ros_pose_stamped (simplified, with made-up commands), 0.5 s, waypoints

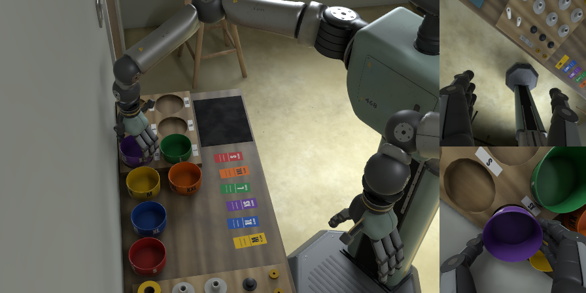R 520 -575 892, 0 1 -100, -29 96 1, 92, tips 0 -56 145, 23 50 147, 0 54 146, -23 50 147. L 448 185 1183, 0 0 -100, 0 -100 0, 126, tips 0 76 145, 23 -74 147, 0 -74 147, -23 -74 147. Base. Camera 1073 473 2172, -43 -51 -74, -76 65 0
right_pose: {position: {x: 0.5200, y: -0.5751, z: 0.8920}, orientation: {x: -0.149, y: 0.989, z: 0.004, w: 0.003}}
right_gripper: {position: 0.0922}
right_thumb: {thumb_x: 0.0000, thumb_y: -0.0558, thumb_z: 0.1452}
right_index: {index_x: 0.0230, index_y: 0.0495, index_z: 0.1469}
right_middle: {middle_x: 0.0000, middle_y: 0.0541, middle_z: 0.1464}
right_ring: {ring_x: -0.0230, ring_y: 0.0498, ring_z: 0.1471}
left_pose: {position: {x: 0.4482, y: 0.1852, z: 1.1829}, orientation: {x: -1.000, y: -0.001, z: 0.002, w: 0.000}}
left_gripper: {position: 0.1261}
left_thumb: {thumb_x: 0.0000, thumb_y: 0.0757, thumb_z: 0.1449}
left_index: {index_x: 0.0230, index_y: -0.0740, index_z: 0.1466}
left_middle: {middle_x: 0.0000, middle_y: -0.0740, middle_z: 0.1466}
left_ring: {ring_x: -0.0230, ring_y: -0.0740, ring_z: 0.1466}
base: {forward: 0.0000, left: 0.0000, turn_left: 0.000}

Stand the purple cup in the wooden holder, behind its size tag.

right_pose: {position: {x: 0.5197, y: -0.5774, z: 0.8856}, orientation: {x: -0.149, y: 0.989, z: 0.004, w: 0.003}}
right_gripper: {position: 0.0774}
right_thumb: {thumb_x: 0.0000, thumb_y: -0.0444, thumb_z: 0.1457}
right_index: {index_x: 0.0230, index_y: 0.0449, index_z: 0.1472}
right_middle: {middle_x: 0.0000, middle_y: 0.0433, middle_z: 0.1466}
right_ring: {ring_x: -0.0230, ring_y: 0.0454, ring_z: 0.1472}
left_pose: {position: {x: 0.4481, y: 0.1852, z: 1.1830}, orientation: {x: -1.000, y: -0.001, z: 0.002, w: -0.001}}
base: {forward: 0.0001, left: 0.0001, turn_left: 0.000}
